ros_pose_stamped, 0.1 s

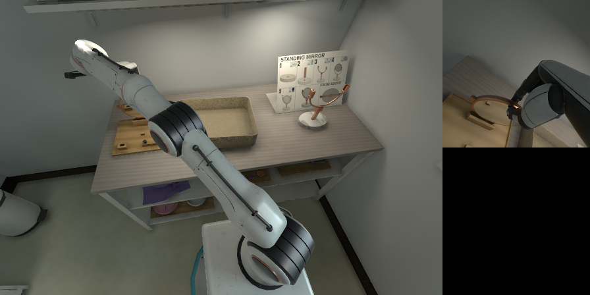R 787 448 990, 9 -10 -99, 99 -5 9, 0, tips 22 50 176, 24 77 178, 9 64 89, -15 61 79, -31 59 72. Base. Camera 16 148 1525, 59 -10 -80, -16 -99 0
pose: {position: {x: 0.7870, y: 0.4475, z: 0.9898}, orientation: {x: 0.724, y: 0.687, z: -0.003, w: 0.066}}
gripper: {position: 0.0000}
thumb: {thumb_x: 0.0216, thumb_y: 0.0500, thumb_z: 0.1760}
index: {index_x: 0.0235, index_y: 0.0770, index_z: 0.1781}
middle: {middle_x: 0.0092, middle_y: 0.0642, middle_z: 0.0889}
ring: {ring_x: -0.0147, ring_y: 0.0607, ring_z: 0.0793}
little: {little_x: -0.0312, little_y: 0.0594, little_z: 0.0724}
base: {forward: 0.0000, left: 0.0000, turn_left: 0.000}

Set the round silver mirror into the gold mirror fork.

pose: {position: {x: 0.7820, y: 0.4120, z: 1.0190}, orientation: {x: 0.722, y: 0.689, z: -0.007, w: 0.064}}
thumb: {thumb_x: 0.0235, thumb_y: 0.0704, thumb_z: 0.1692}
index: {index_x: 0.0271, index_y: 0.0554, index_z: 0.1694}
middle: {middle_x: 0.0091, middle_y: 0.0634, middle_z: 0.0891}
ring: {ring_x: -0.0150, ring_y: 0.0608, ring_z: 0.0793}
little: {little_x: -0.0303, little_y: 0.0589, little_z: 0.0730}
base: {forward: -0.0002, left: 0.0000, turn_left: 0.000}
